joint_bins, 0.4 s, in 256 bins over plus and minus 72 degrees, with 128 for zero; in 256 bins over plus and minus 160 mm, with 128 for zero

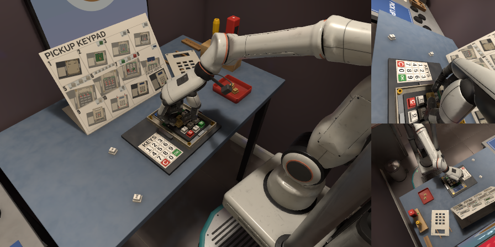R joints -8 -15 132 27 54 -92, 435 174 912, 0 0 -100, 49 87 0, 5, tips 25 47 155, 25 85 157, 9 62 91, -14 59 81, -31 59 73. Torso joints 380. Base. Camera -52 531 1542, 54 -43 -73, -61 -79 1

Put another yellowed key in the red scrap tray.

130 127 126 125 133 128 0 128 128 128 128 128 128 128 129 127 128 129 127 128 128 128 128 128 128 128
